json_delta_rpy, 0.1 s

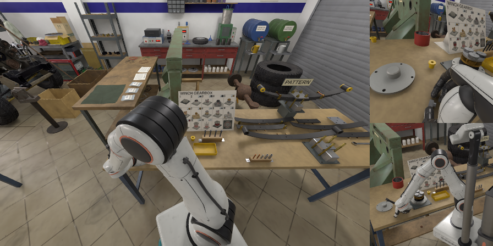R 545 187 0, 40 15 -91, 35 -94 -1, 13, tips 25 42 155, 25 91 157, 9 62 105, -14 57 94, -30 55 85. Base. Camera 16 123 720, 66 -31 -69, -42 -91 0

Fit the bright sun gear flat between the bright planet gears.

{"arm": {"position": {"x": -0.6, "y": 0.3, "z": -0.5}}}
